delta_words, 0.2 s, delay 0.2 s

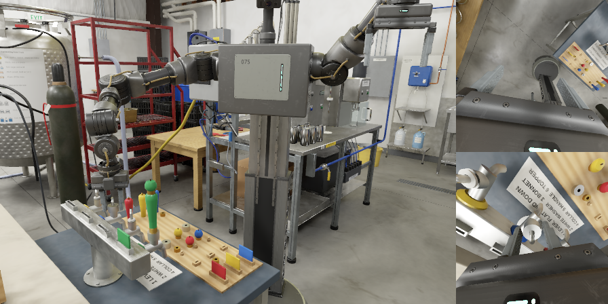R -380 460 976, 1 100 0, 98 -1 22, 42. L 392 -16 773, 0 100 0, -95 0 31, 110. Base. Camera 655, 0 26 97, 100 -1 0

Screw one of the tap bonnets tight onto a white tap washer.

R right 1 away 1 ccw 57 L right 0 B500500500
